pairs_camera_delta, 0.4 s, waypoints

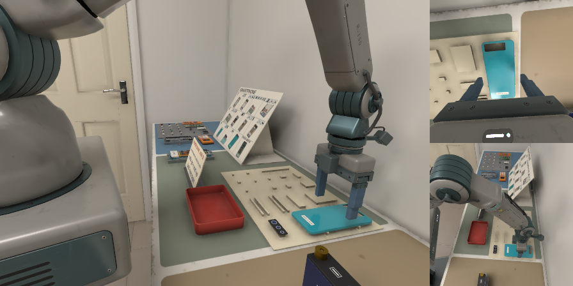R 267 130 503, -1 96 29, 25 28 -92, 84. Base. Camera 323, 1 -96 -29

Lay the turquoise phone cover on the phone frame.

position x=+0 y=+30 z=+11 rotation rx=-0.1 ry=+0.0 rz=-0.1 | base forward=+0 left=+0 turn_left=+0.0
